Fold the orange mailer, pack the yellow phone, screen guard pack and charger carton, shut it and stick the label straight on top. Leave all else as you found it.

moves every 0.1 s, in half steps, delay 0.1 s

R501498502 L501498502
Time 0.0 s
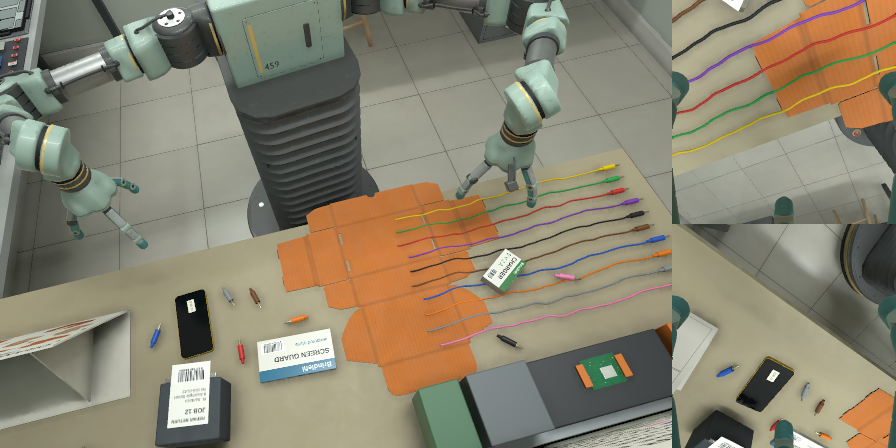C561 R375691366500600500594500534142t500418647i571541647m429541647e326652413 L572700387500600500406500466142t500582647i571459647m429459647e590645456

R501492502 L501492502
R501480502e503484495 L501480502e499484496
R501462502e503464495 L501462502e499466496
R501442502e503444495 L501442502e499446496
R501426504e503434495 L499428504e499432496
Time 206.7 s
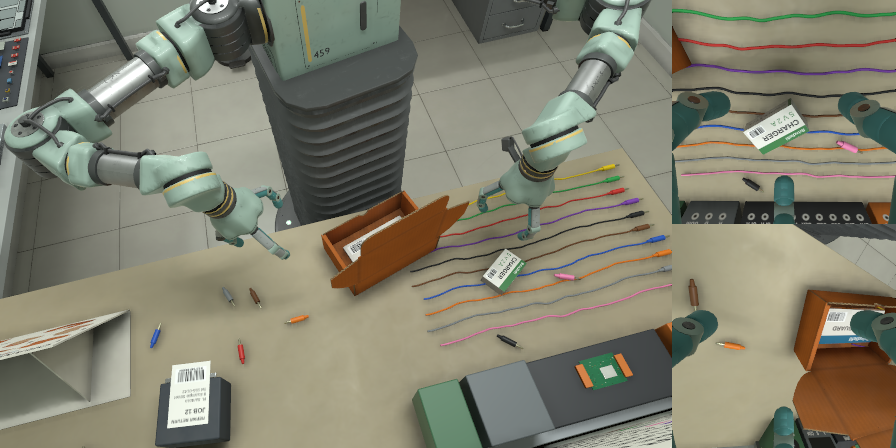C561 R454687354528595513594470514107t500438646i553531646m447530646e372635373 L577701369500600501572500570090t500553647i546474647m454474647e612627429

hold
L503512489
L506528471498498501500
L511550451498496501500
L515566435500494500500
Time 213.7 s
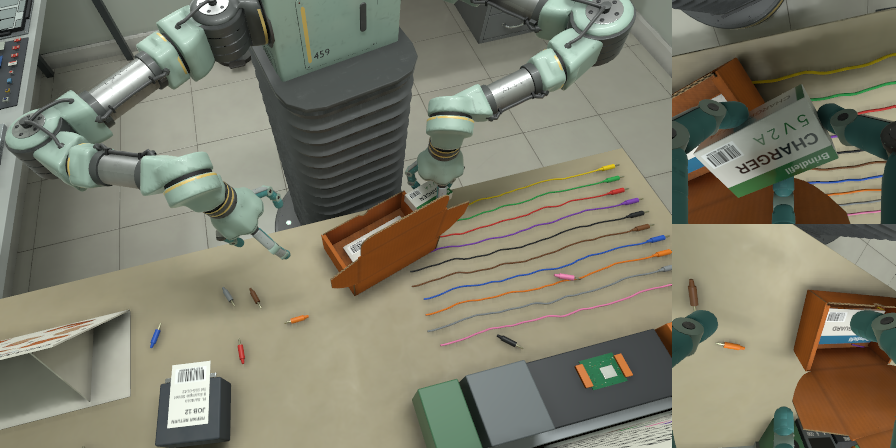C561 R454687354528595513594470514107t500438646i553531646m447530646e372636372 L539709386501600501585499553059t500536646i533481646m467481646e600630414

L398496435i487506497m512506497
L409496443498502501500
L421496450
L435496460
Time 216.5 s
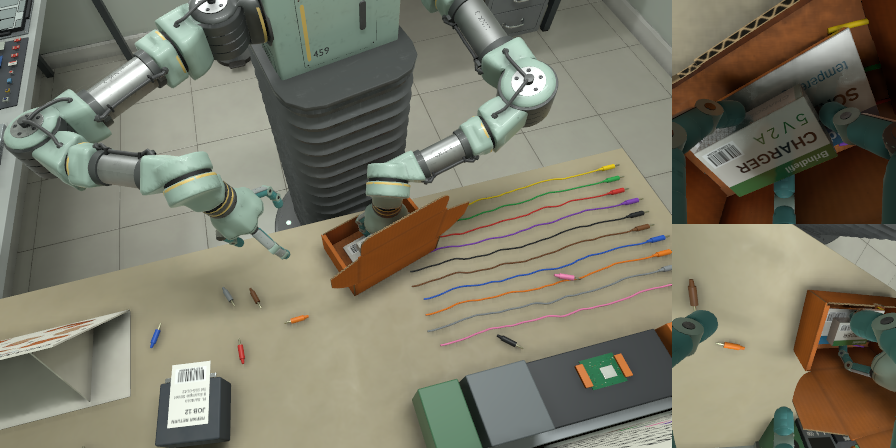C561 R454687354528595513594470514107t500438646i553531646m447530646e372635372 L513728369500600500586500551066t500539646i536479647m464479647e574646398

Lt500508500i506497500m495497500
Lt500506500
Lt500503500
Lm499499500
hold
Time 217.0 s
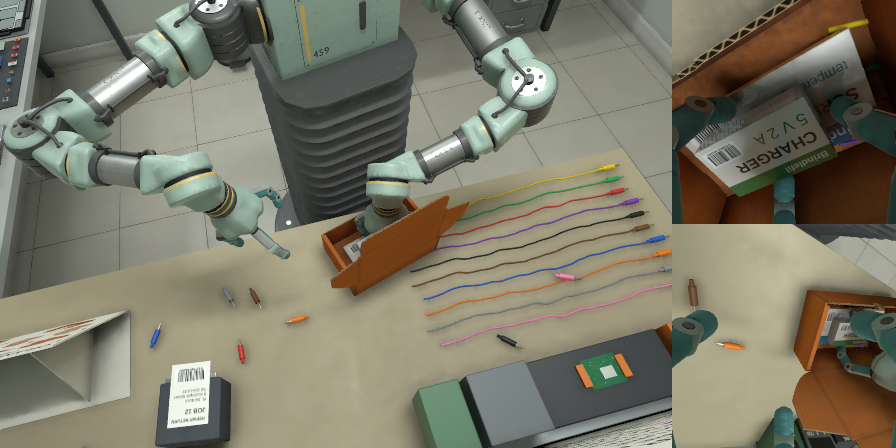C561 R454687354528595513594470514107t500438646i553531646m447530646e372635372 L513728369500600500586500551079t500548646i541476647m459476647e574646398

hold
L501464504
L501430504
L504396505
L509384510
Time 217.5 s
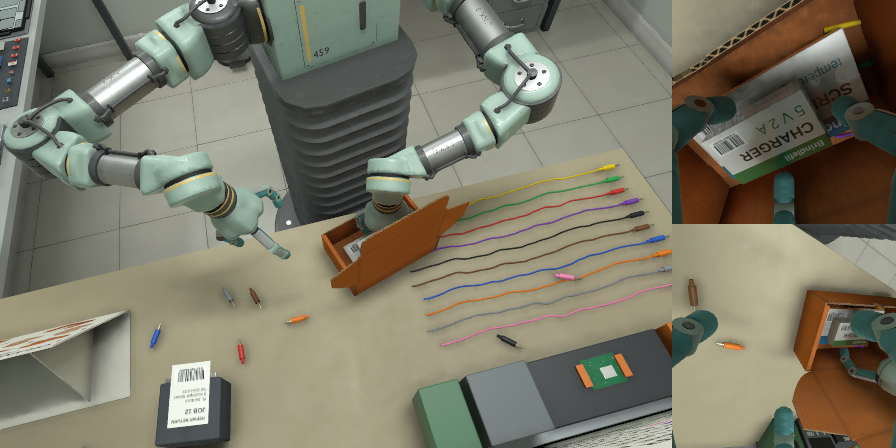C561 R454687354528595513594470514107t500438646i553531646m447530646e372635372 L513723369500600500586500551080t500548646i541476647m458476647e574644398

L522386521
L535398529
L543418536
L543438536
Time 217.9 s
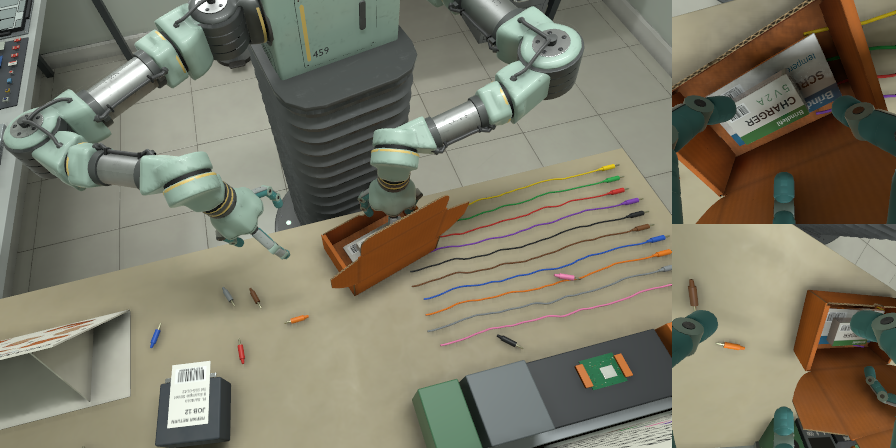C561 R454687354528595513594470514107t500438646i553531646m447530646e372635372 L517707371500600500586500551080t500548646i541476647m458476647e578630399

L533462528
hold
hold
hold
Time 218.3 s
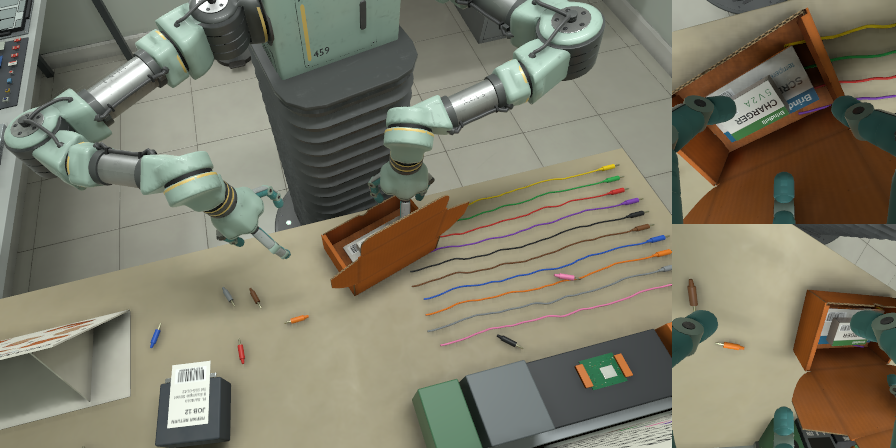C561 R454687354528595513594470514107t500438646i553531646m447530646e372635372 L521701375500600500586500551080t500548646i541476647m458476647e584624402

L501496504
hold
R501496504 B499499501
B494493504
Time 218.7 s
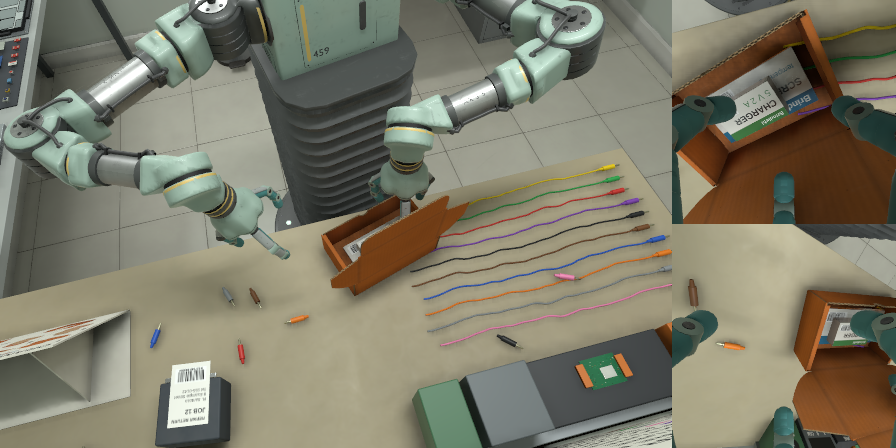C561 R454687354528595513594470514107t500438646i553531646m447530646e372635372 L521701375500600500586500551080t500548646i541476646m458476647e584624403

B485482511
B476470519
B468460526
B463454529
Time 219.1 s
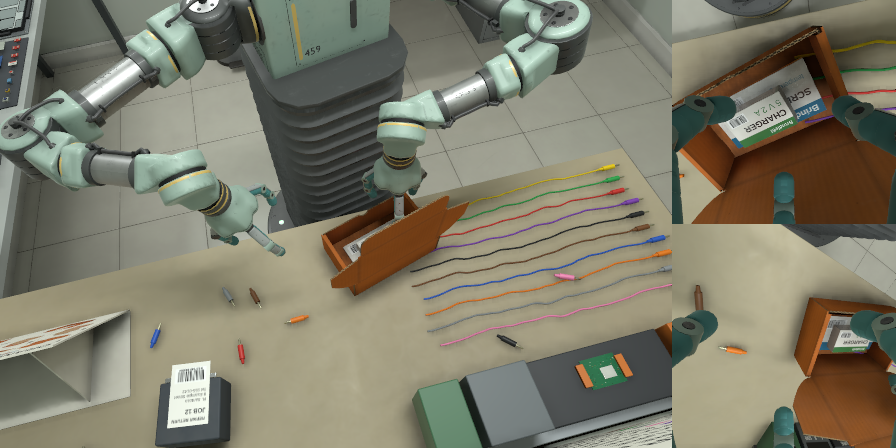C561 R450687356527595514594471518107t500438646i553531646m447530646e367635372 L516701379499600500584501554080t500548646i541476647m458476647e578623407

B463453529
B467459525
B475468520
B484481512
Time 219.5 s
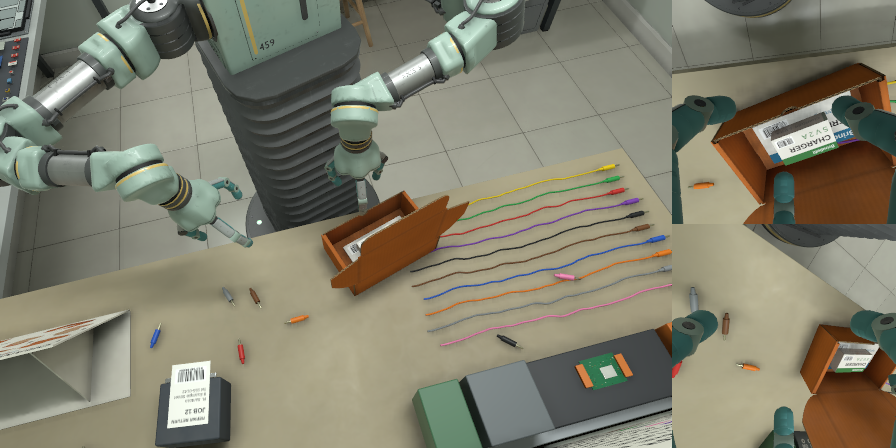C561 R432687360527595516592469525107t500438646i553531646m447530646e351635368 L497700388501600500579500561080t500548646i541476647m458476647e557624423

hold
hold
hold
hold
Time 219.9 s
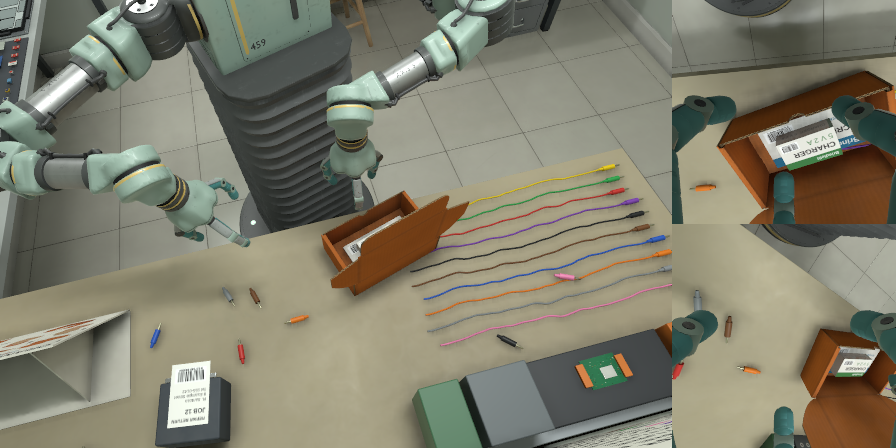C561 R434687360526595516592470526107t500438646i553531646m447530646e350635367 L498701389500600500579500562080t500548646i541476647m458476647e556624425

hold
hold
hold
hold
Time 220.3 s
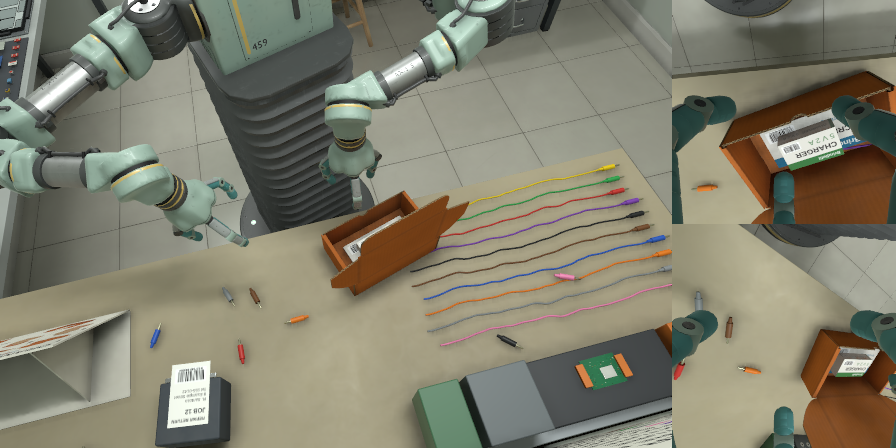C561 R432687360527595516592470526107t500438646i553531646m447530646e349635368 L496701389500600500579500561080t500548646i541476647m458476647e555623424

hold
L503498503t500497501i499501501m501501501
Lt500480504i493503503m505503504
Lt500457503i484507508m515509508
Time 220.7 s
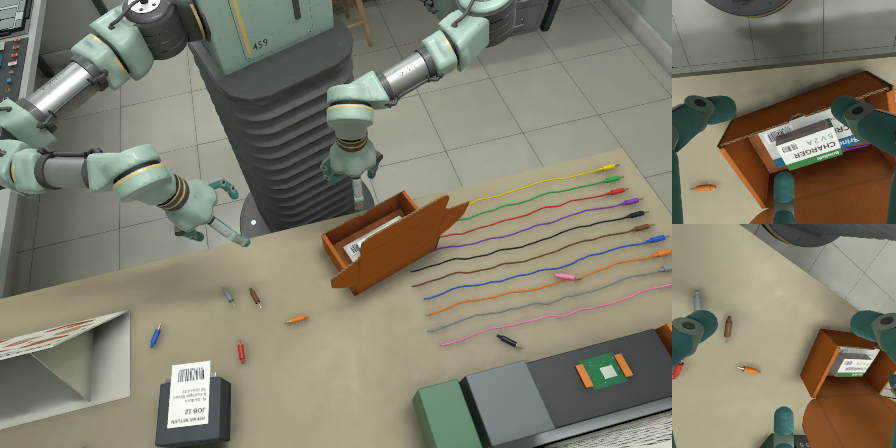C561 R433687360526595516592470526107t500438646i553531646m447530646e349635368 L497701389500600500579500562075t500543648i540476648m459477648e555624424

Lt500439493i478509508m520512508
Lt500440482i478509505m521513505
hold
Lt500481489i492504500m508505500
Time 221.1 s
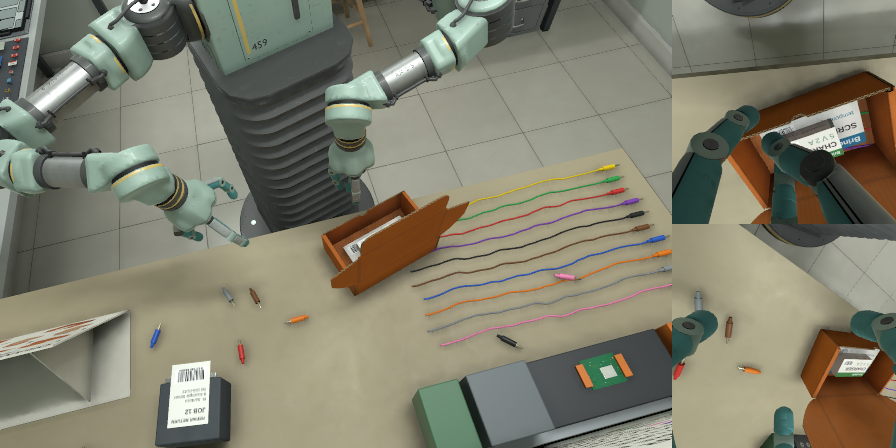C561 R433687360527595516592470526107t500438646i553531646m447530646e349635368 L497701389500600500579500562032t500481640i521484656m477487656e555623424

Li494503499m508505498
Lt500504503i494505493m511506491
Lt500514508i495506479m507503477
Lt500521511i499505461m500499461
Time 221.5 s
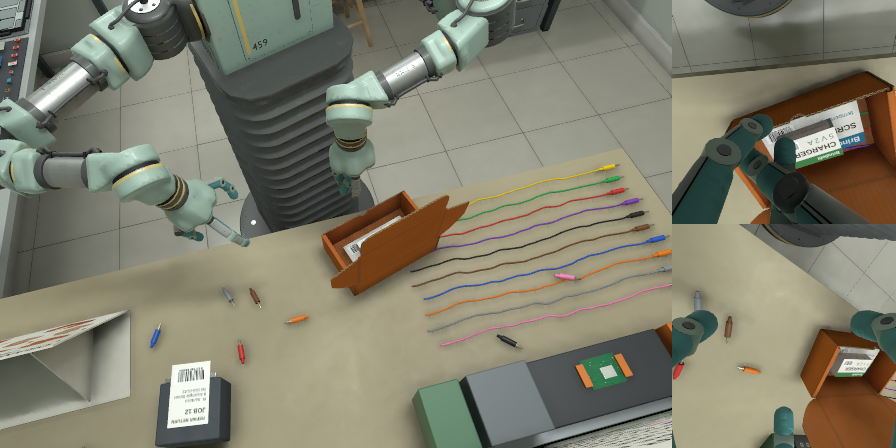C561 R433687360526595516592470526107t500438646i553531646m447530646e349635368 L497701389500600500579500562019t500473635i510490652m490495651e555623424

Lt500523510i507499461m491495462
Lt500521509i507496474m492494474
Lt500518508i502496484m501498485
Lt500507502i503498497m498498497
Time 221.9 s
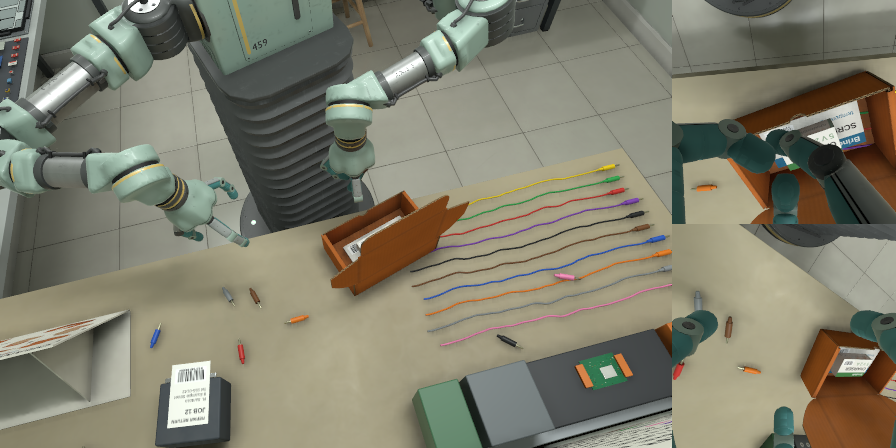C561 R433687360526595516592470526107t500438646i553531646m447530646e349635368 L497701389500600500579500562009t500496646i515492612m485492611e555623424

Li501499497m499499498
R504496499501500498500t500507500i493496500m508496500 L504498501496498501500
R512492492504500491500t500511500i489493500m512493500 L515498500489492505500
R524490483507502481500t500511500i489493500m512493500 L524498497480484512500
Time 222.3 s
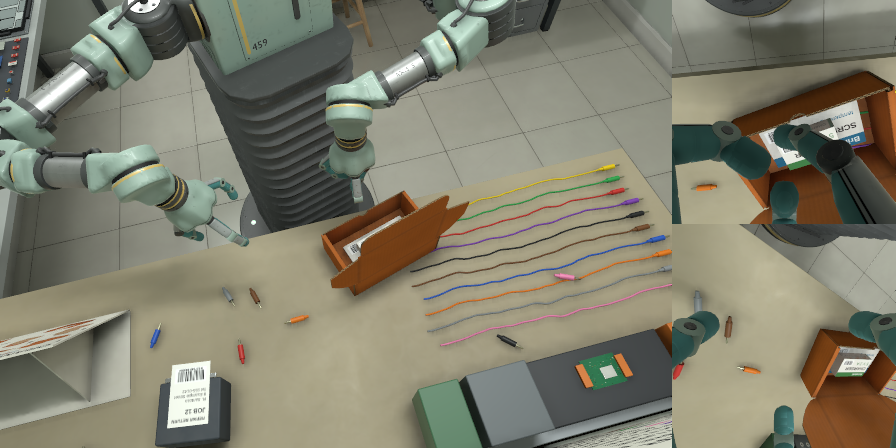C561 R433687359528595517591469526095t500444646i548528646m452527646e349635368 L497701389499600499578501562009t500500646i516491608m484491608e556624425

R539486475511502474500t500507500i489494500m511494500 L536500496473476516500
R548482465515504467500t500504500i489494500m511494500 L542502494469472521500
R557480459518504460500t500504500i490494500m509495500 L545504491465468524500
R562478453520504455500t500509500i496498500m504498500 L545506489463468525500
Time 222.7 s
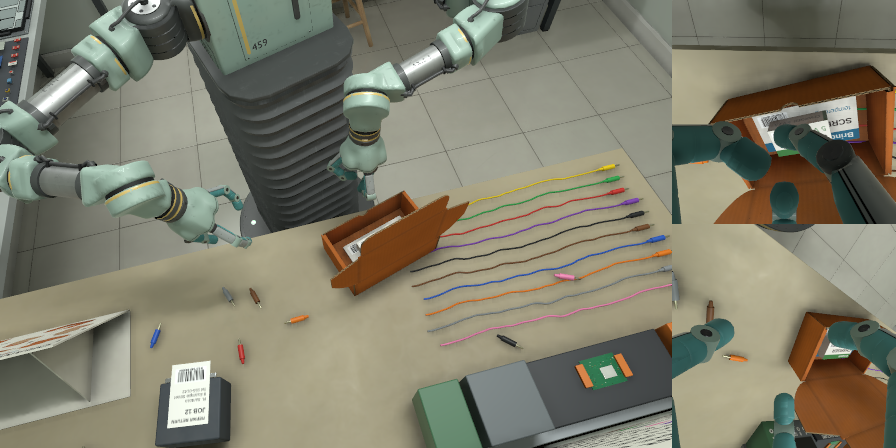C561 R439685356539589522587456523073t500451646i537522646m464521646e349636367 L502701387493599486570515569009t500500647i516491608m484491608e563627431

R565478452520504453500t500512500i496498500m503498500 L545508489464468527500
R567478452520504453500t500502500i497498500m503498500 L544510487465468529500
R567478452520504453500t500503499i491495498m509495498 L546514485467470530500
R567478452520504453500t500501500i500500501m500500501 L544520479469472530500
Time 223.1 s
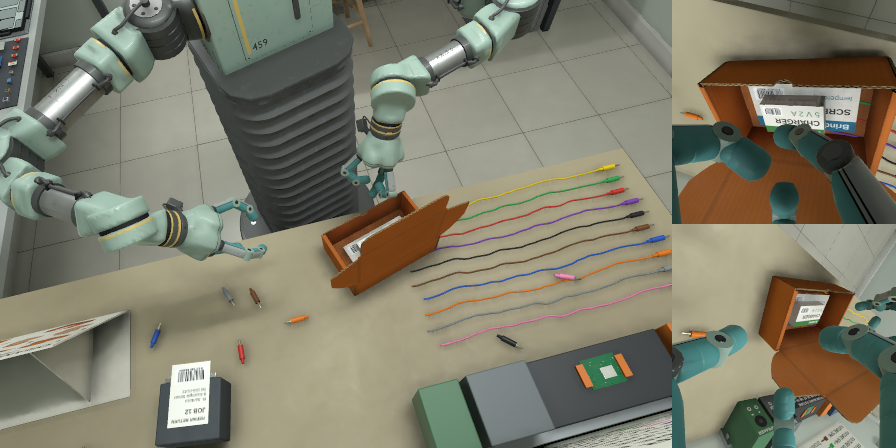C561 R450682347561573530573433515059t500459646i531518646m469518646e353641365 L509703384482592465552540575009t500500647i516490608m484491608e575638446

R567480452522504452500t500506500i498499500m502499500 L539532470474476526500
R570482453522504452500t500501501i503502501m497502501 L529544465481482520500
R573484458522504452500t500501500i499499500m501499500 L513556459
R576486466520504453500t500501500i501501500m498501500 L499566461
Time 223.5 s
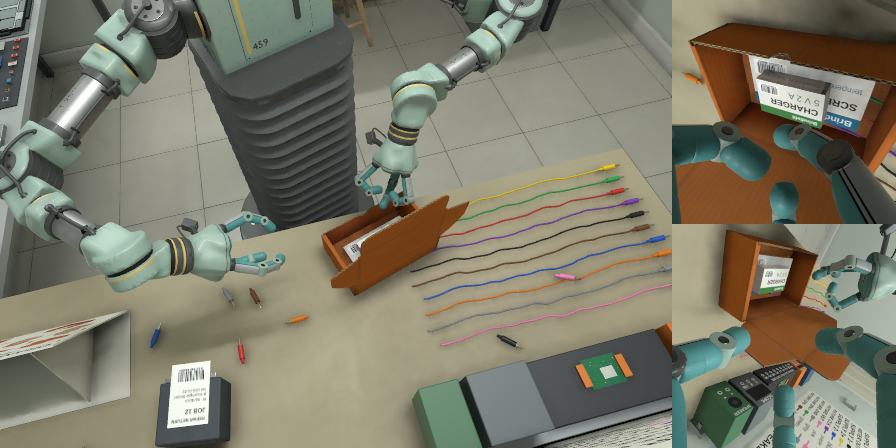C561 R459679341576555536557418506055t500463647i530518646m470517646e357646363 L513707379476585453539553575009t500500647i516490608m484491608e579647454

R580488473520504453500e568586489 L490572465
R582492483520504453500t500501500e574604498 L489572474
R586498494522504452500i501500500e579620509 L492564486
R590502508520504459500e585618513 L495552497
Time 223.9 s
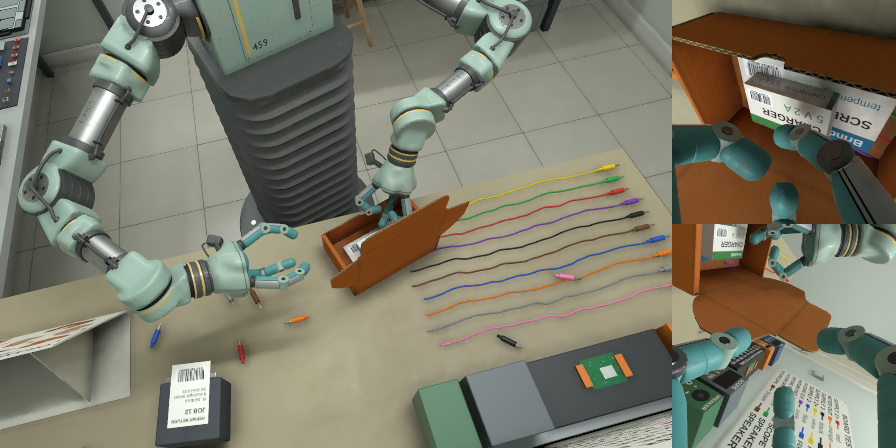C561 R471677336587531539535406497056t500464646i531518646m469518646e366657361 L512718374475584452537554575009t500500647i516490608m484491608e576655452

R595506521515504471500e589604514 L497544505
R596506529e587584513 L498532509
R588506533e580566511 L498522509
R568506528e563548509
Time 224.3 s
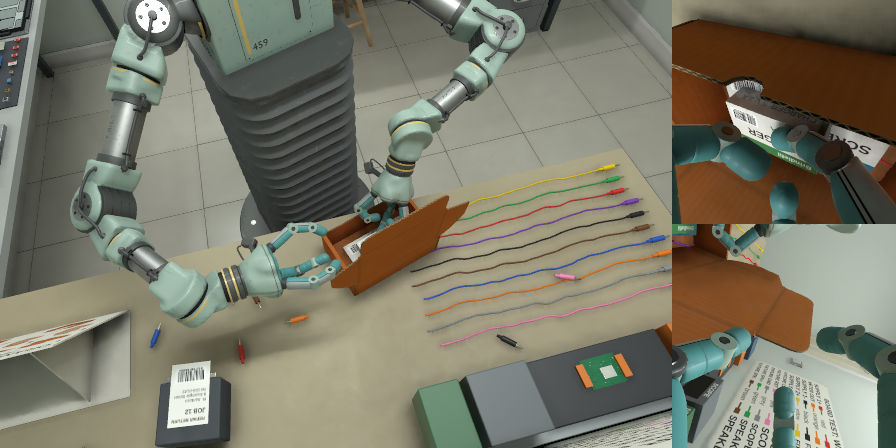C561 R486677338591515539520403489057t500464646i531518646m468518646e378673363 L512724374475584451537555575011t500496645i516490608m484491608e574661452

R543504519 Lt500505503
Lt500507504
L499504502t500508505
Lt500509505
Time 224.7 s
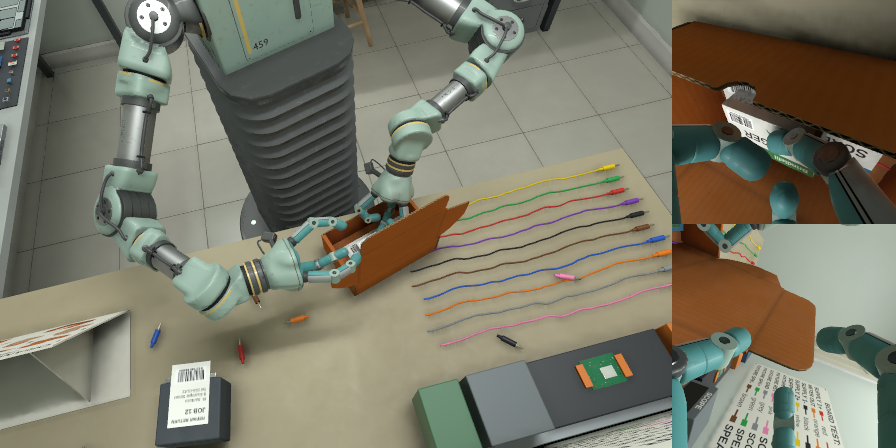C561 R493678341591514539520403489057t500464646i531518646m468518646e386679364 L512725374475584451537555575013t500494643i516490608m484491608e574662453

Lt500510506
Lt500512506
R508498506 L499506502t500513507
R527500513 L499510502t500514507
R543502521498500499500 L499514504t500515508
R553506526491500496500 L499518504t500516508
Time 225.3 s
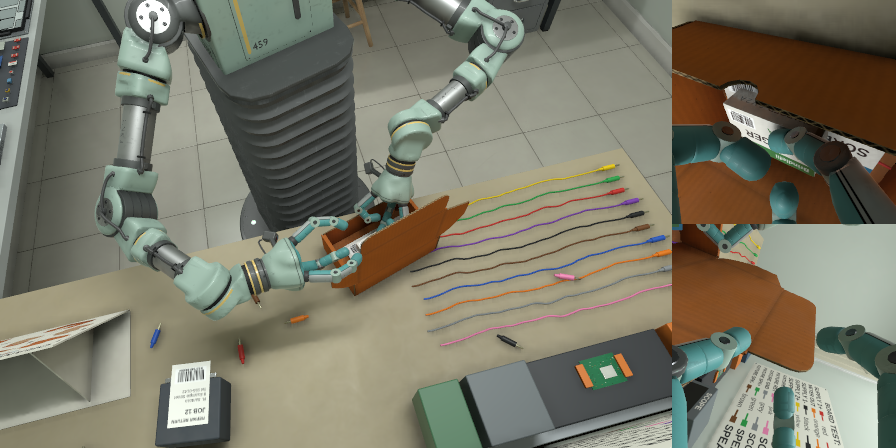C561 R493678341591514539520403489057t500464646i531518646m468518646e386679364 L512725374475583451537555575012t500495644i516490608m484491608e574662453

R551508527483500492500 L499520504t500517509
R541510522470498488500 L499520504502500499500t500518509
R528510517460498482500 Lt500519510
R514508513453498480500 Lt500520510
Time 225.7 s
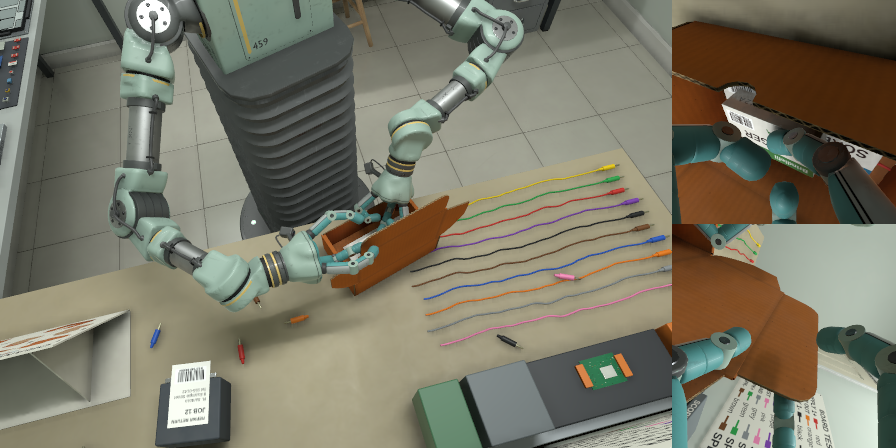C561 R501680345591514538517402496057t500464646i531518646m468518646e392682364 L512725374475583450537556574013t500494643i516490608m484491608e574662453

R503506512450498479500 Lt500522510
R495506512448498479500
R493504510448498479500 Lt500523511
R491504511448500479500 Lt500525511
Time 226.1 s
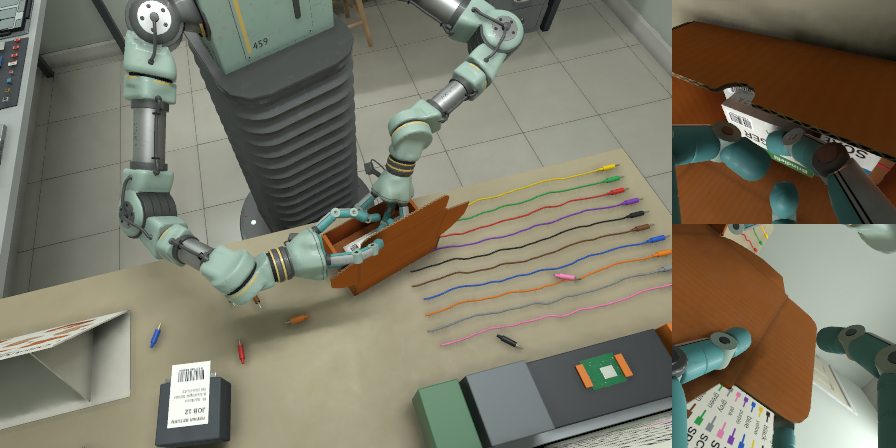C561 R503681347592514536506403524057t500464646i531518646m468518646e393687368 L512725374475583450537556574013t500494643i516490608m484491608e574662453

R491504511448500479500 Lt500526512
R491506511447502482500 Lt500527512
R489506512447504482500m504501500 Lt500528512
R489508512445506482500 Lt500529512
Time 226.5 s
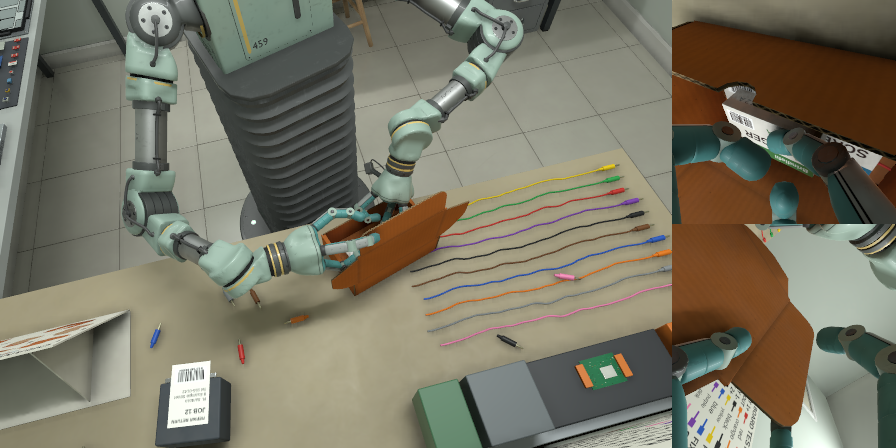C561 R502682348594514532498411545058t500464646i531518646m464517647e392690371 L512725374475583450537556574013t500494644i516490608m484491608e574662453

R488508510445506482500m507502500 Lt500529512
R490510507443504483500m509501500 Lt500530512
R490512507442504485500t500497501m510502499 Lt500531512
R490514507442504485500t500496501m511502499
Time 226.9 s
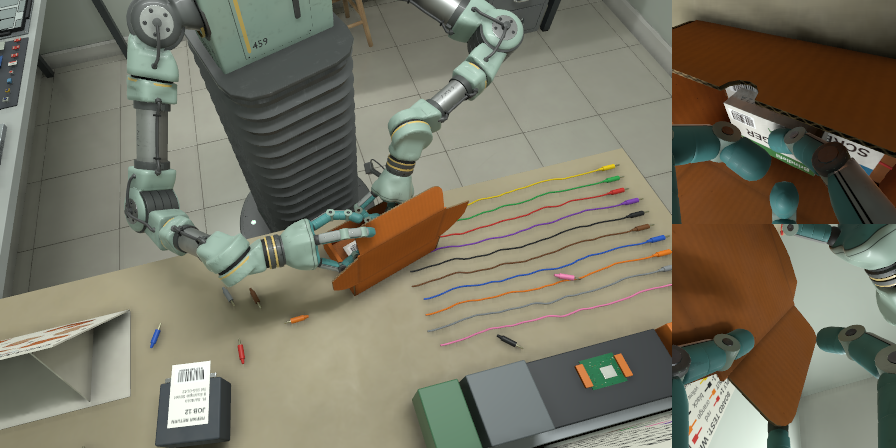C561 R500684350596514525493426567058t500466646i531518646m462515647e389695375 L512725374475583450537556574012t500495644i516490608m484491608e574662453

R490518507442504487500t500495501m512502498 Lt500532511
R489522505442502487500t500493501m512503498
R489530505445502489500m512503498 Lt500533511
R489544505452500491500t500491501m512504498 Lt500534512
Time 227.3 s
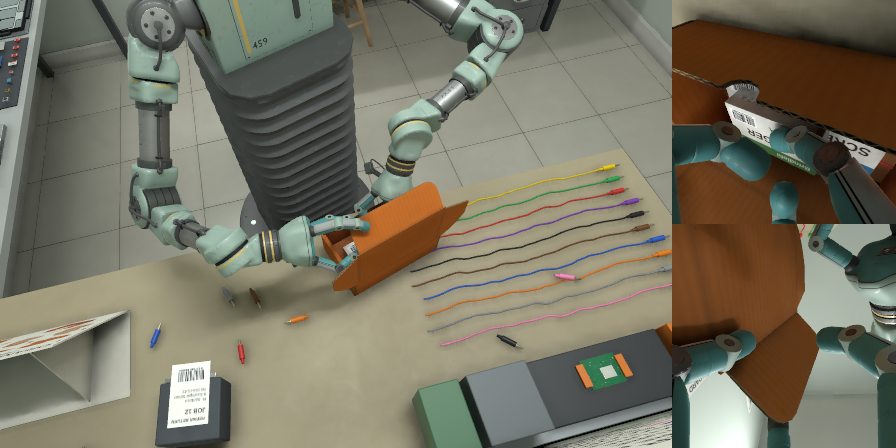C561 R499686351597514519491448585055t500468646i531518646m464514647e388700381 L512724374475583450537556574011t500496645i516490608m484491608e574662453

R491556507470502496500m513505498 Lt500534512
R495566505498502501500t500490502m513505498 Lt500535512
R499568504524504506500t500490502m513504497 Lt500535512
R505562503542506509500t500490502 Lt500536512
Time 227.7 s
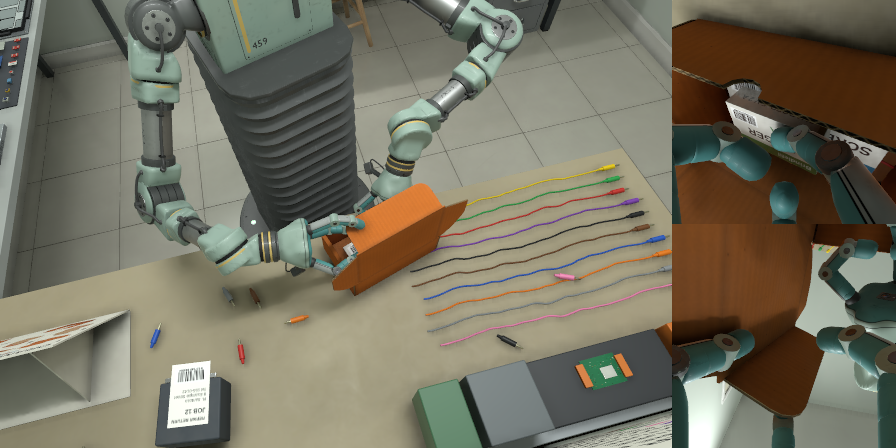C561 R497693352598513515490465593056t500466646i531518646m468520647e388705387 L511724374475583450537556574011t500497645i516490608m484491608e574662453

R509554502548506509500
R510542499548506509500t500491501 Lt500536512
R510532497544506508500m510498498
R508522498536504509500
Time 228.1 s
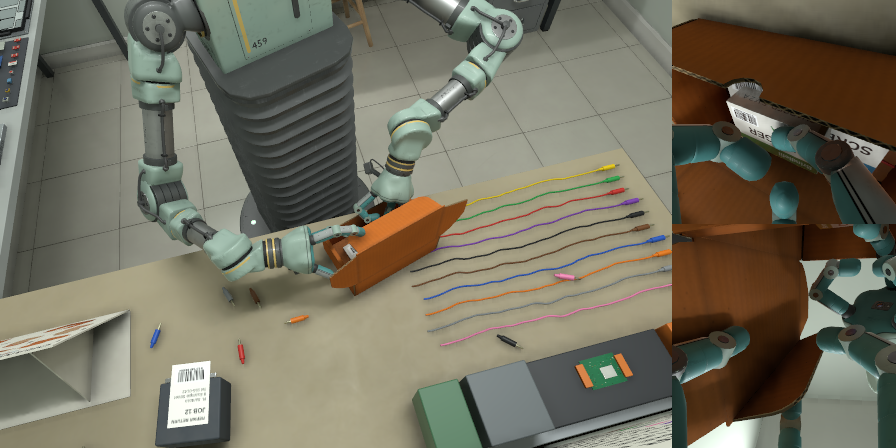C561 R498700352598513515495444583059t500461647i531518646m472525646e388706389 L511724373475583450537556574010t500498645i516490608m484491608e574662453

R508516498527504507500t500496500i499500500m503493499
R505508496518502505500t500505499i495497499m501489499
R504506499t500511498i491495497m504487498
Ri491495497
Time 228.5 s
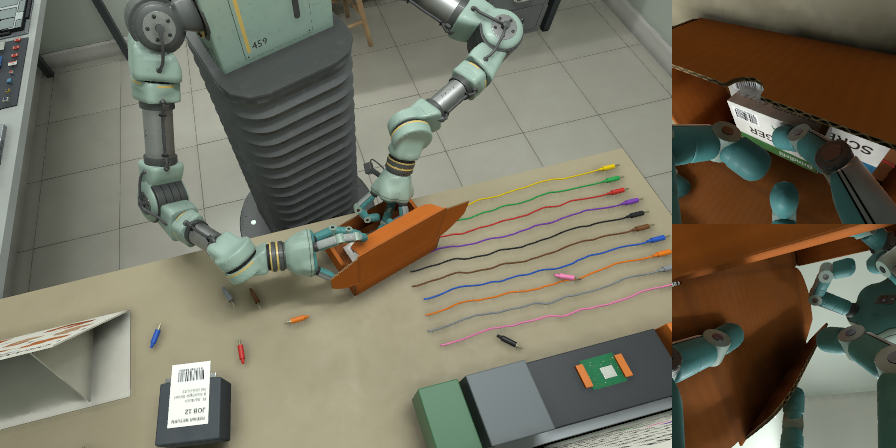C561 R499703352598513515498433575057t500460647i529517646m472524646e389706388 L511724373475583450537556574010t500498646i516490608m484491608e574662453

Rt500501500i504502501m498497500 Lt500535511
Rm496498501
Rm495498501
Rm497496501 Lt500534511
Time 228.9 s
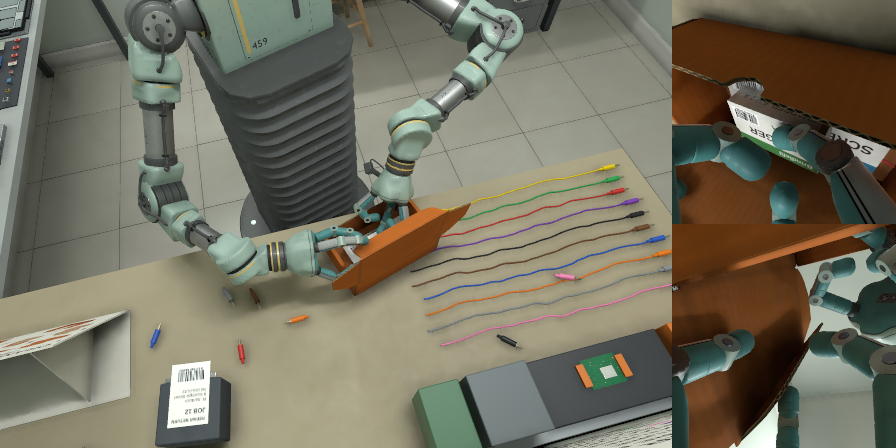C561 R499703352598514515498432574055t500465646i529517646m469522646e389705388 L511724373475583450537556574010t500498646i516490608m484491608e574662453

Rm498494500
Rm499494500
Rm500493499
R500498500498500501500m501493499
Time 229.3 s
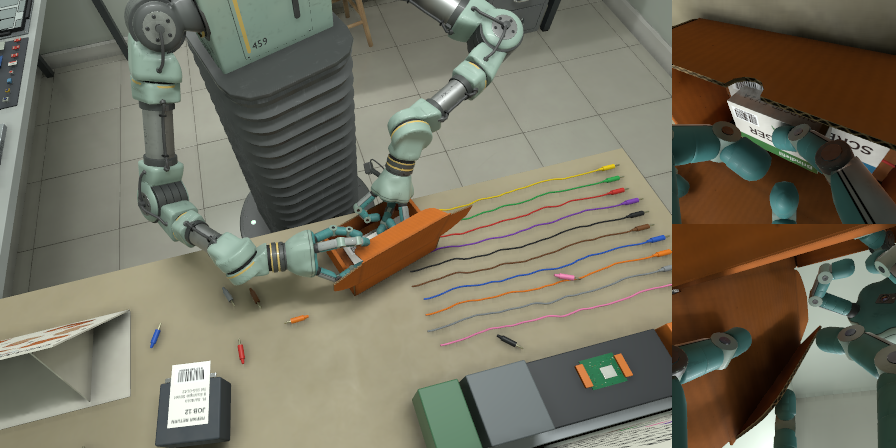C561 R499703352598514515498432573058t500464646i531518647m466521647e389705388 L511724373475583450537556574010t500498645i516490608m484491608e574662453

R499496498491498498500m502493499 L502524508
R498494499482498497500m503493499 L502522508t500534511
R496490499472496496500m504494499 L502520508
R496484499463496494500m504494499 Lt500533511
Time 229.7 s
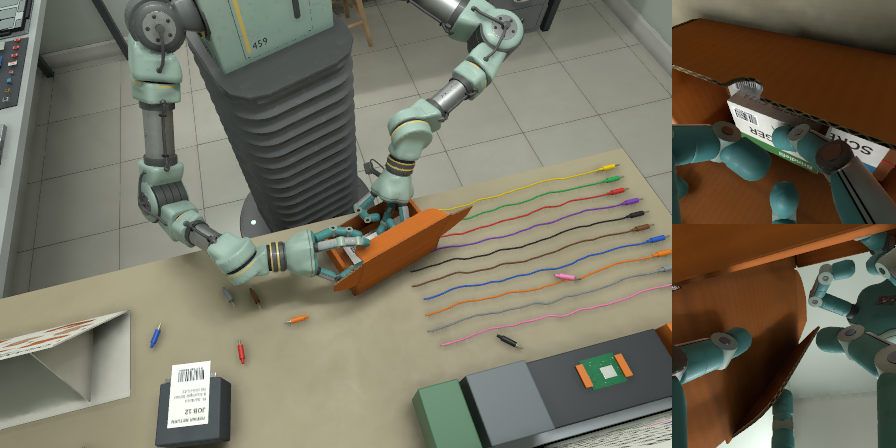C561 R499703352598514516497436577058t500464646i531518647m466518647e389706388 L511724373475583450537556574010t500499646i516490608m484491608e574662453

R494474500457494494500m505495499 L502520508
R494460500454494492500
R492440500460494493500
R484424496472496496500m503497499
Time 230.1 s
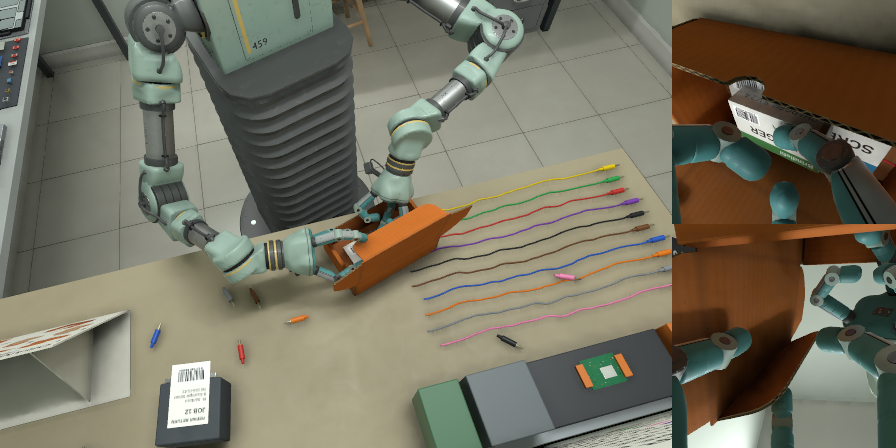C561 R498700352598514515493451587056t500464646i531518647m468516647e389706388 L511724373475583450537556574009t500499646i516490608m484491608e574662453

R467424493496498499500
R445436489516500504500m502499499
R422456481529500506500m500502500
R409476474532498512500m498504500
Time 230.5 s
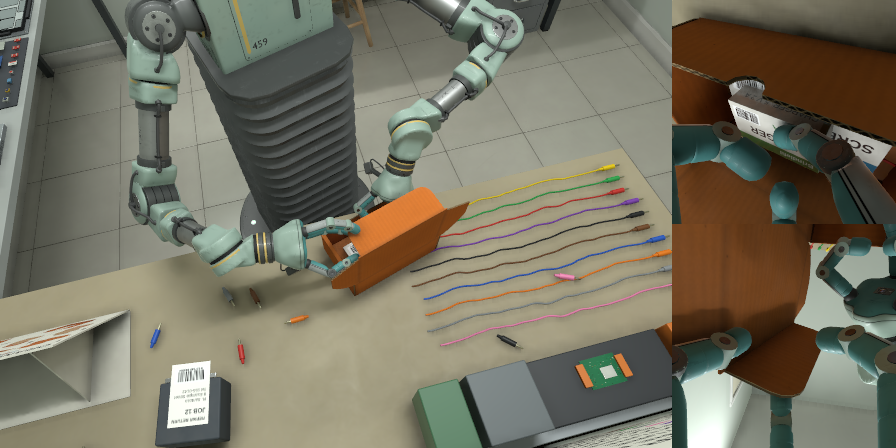C561 R493689350598514516492457590053t500464646i531518647m471514646e382700384 L511724373475583450537556574009t500499646i516490608m484491608e574662453

R413496464537496519500m498504501
R426508459538496525500 Lt500531510
R444516456540496530500
R456522456540496532500
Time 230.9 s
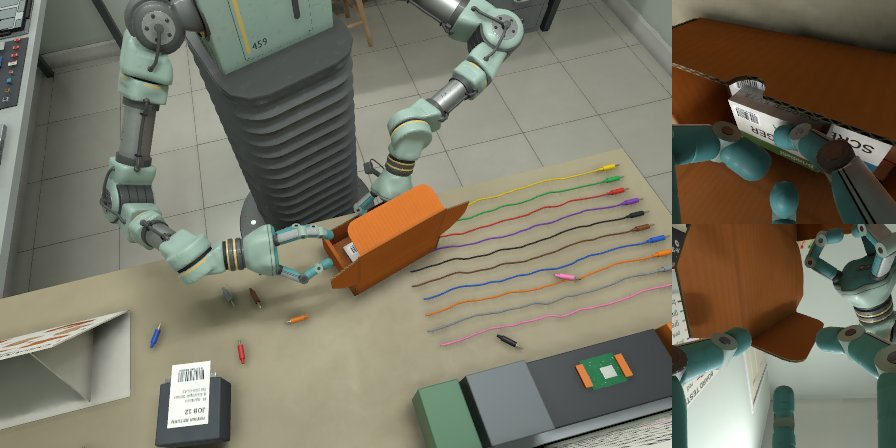C561 R480688346596520520495441580056t500464646i531518647m469518647e372692379 L511724373475583450538556574009t500500646i516490608m484491608e574661453

R467524457540498532500
R475526461542500532500
R481528464542504532500
R486530465542506532500
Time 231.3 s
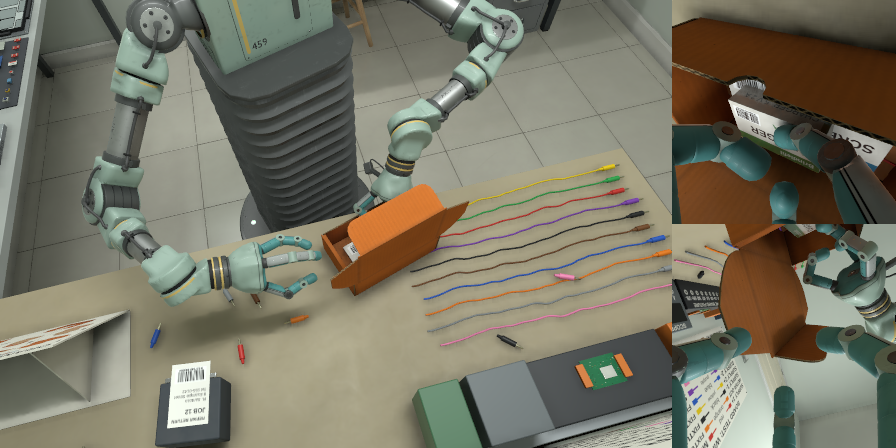C561 R475692340592528526504427568056t500464646i531518647m469518647e372686374 L511724373475583450537556574009t500500646i516490608m484491608e574661453

R490532465540508532500
R492532465540508532500 Lt500530510
R495534468540510532500
R500534469540510532500
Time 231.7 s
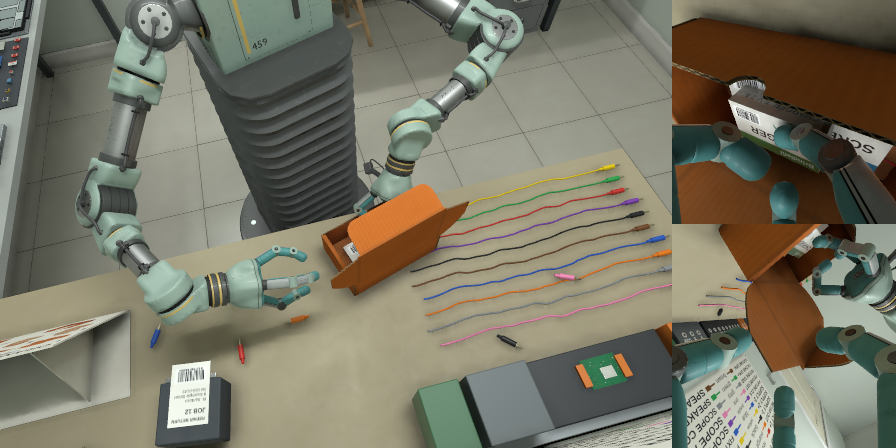C561 R472697335588537530518415550056t500464646i531518647m469518647e374681369 L511724373475583450538556574009t500500646i516490608m484491608e574661453

R503534472538510531500
R503530474533510528500 Lt500529511
R504526478528508525500
R506520484520508519500
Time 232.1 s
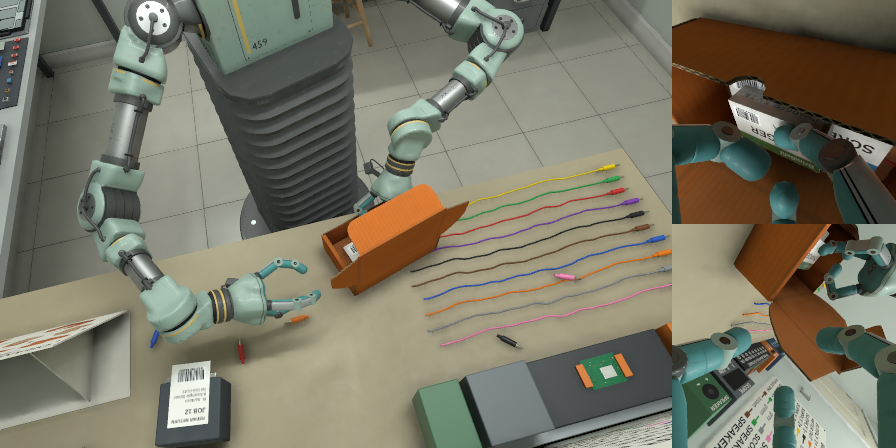C561 R472703329583544534535411529056t500464646i531518647m469518647e380676364 L511724373475583450538556574009t500500646i516490608m484491608e574661453

R506512490514506513500 Lt500530510
Lt500530510
hold
R501500502501500502500
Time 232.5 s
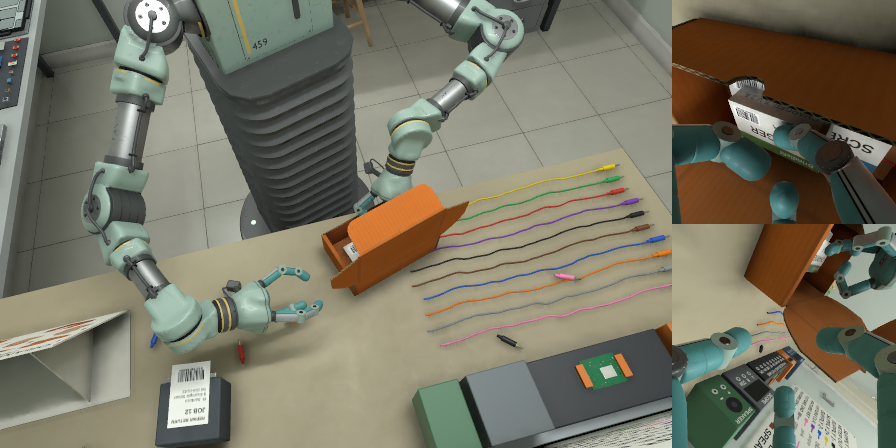C561 R472705328581547536542412521056t500464646i531518647m469518647e382675363 L511724373475583450538556574009t500499646i516490608m484491608e574661453

hold
R501498502
hold
Rt500501501
Rt500514503i495498502m502498503
Rt500536501i492498506m509494507
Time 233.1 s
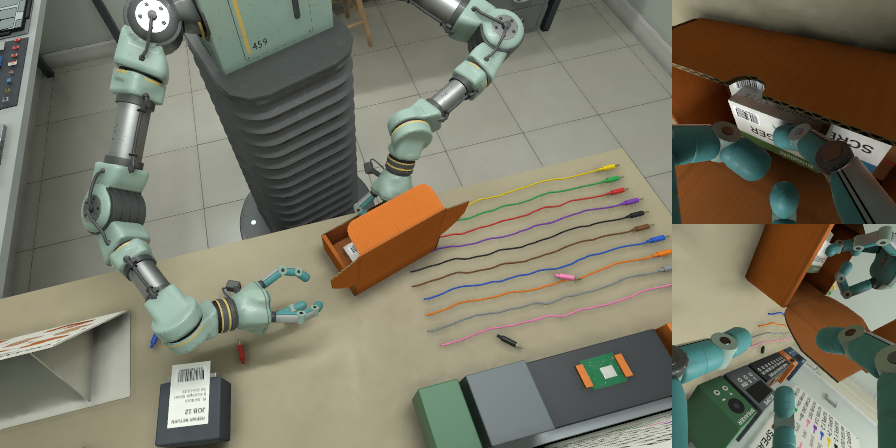C561 R472705328581547536542412521056t500464647i531518647m469518647e382675363 L511724373475583450538556574009t500499646i516490608m484491608e574661453

Rt500554492i490498509m513492508
Rt500555482i489498507m514491505 Lt500530510
Ri488496503m509494502
Ri491497500
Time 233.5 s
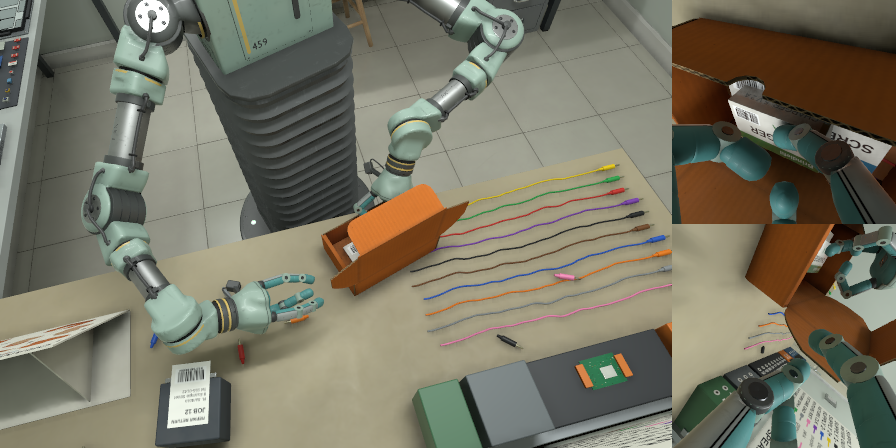C561 R472705328581547536542412521034t500526636i520516656m481510656e382675363 L511724373475583450538556574009t500499646i516490608m484491608e574661453

Rt500502498i493496499m504498500
Rt500497502i494496495m506497495
Rt500484510i494494482m507497482 Lt500529510
Rt500477512i500496463m502500463
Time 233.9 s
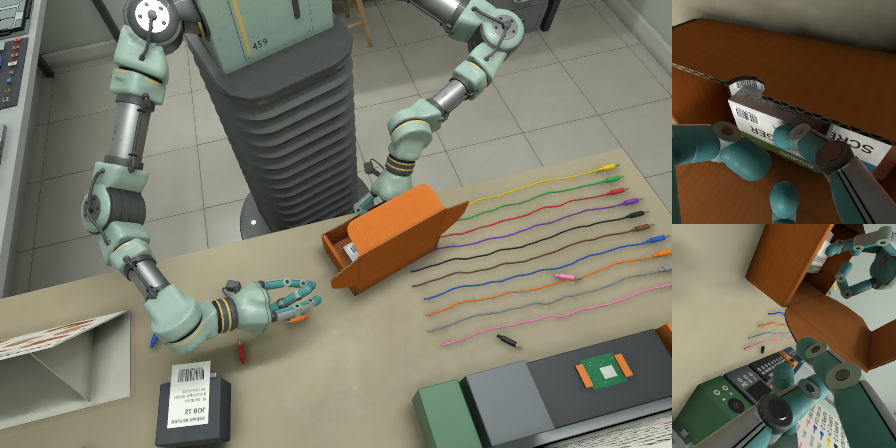C561 R472705328581547536542412521024t500529634i512511653m487507653e382675363 L511724373475583450538556574009t500499646i516490608m484491608e574661453

Rt500476511i506500459m495503459 Lt500529509
Rt500483507i508503470m492505470
Rt500486507i499502483 Lt500528509
Rt500492503i503502497m497503497 Lt500527510
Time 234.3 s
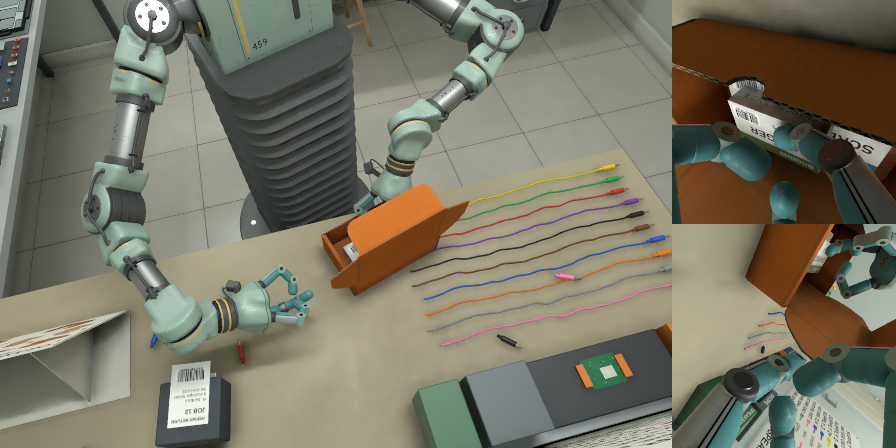C561 R472705328581547536542412521010t500505645i515508610m485508610e382675363 L511724373475583450538556574009t500500645i516490608m484491608e574662453

Ri502501498m499501498
R509502502t500496501i502501498
R526514503
R549526505502500501500
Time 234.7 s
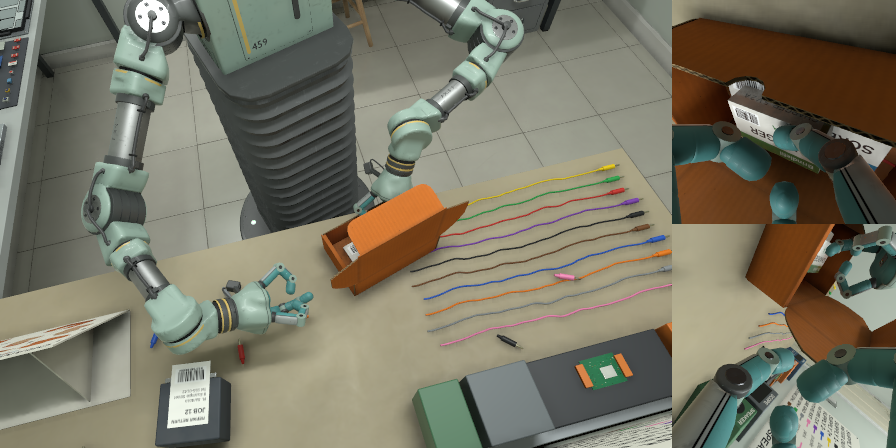C561 R473706328581547536542412521009t500500647i516509608m484509608e383676363 L511724373475583450538556574009t500499645i516490608m484491608e574662453

R571528507504500499500
R581522508 Lt500526510
R584512510503500495500
R573504517503500495500 Lt500527511
